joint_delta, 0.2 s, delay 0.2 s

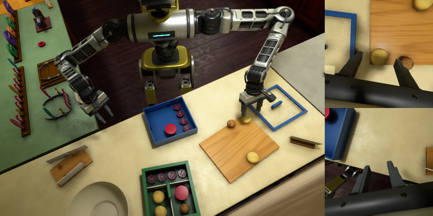R joints 24 65 -16 123 -101 91 -10, 388 -276 158, 22 26 -94, 77 -64 0, 36. L joints 90 90 -106 124 -114 67 60, 365 397 93, 27 10 -96, 34 -94 0, 70. Torso joints 417. Base. Camera 854 44 940, -54 -7 -84, 1 100 -9

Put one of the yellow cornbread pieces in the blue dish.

R501500500500500500500500 L492495495501488492511500 B500500500
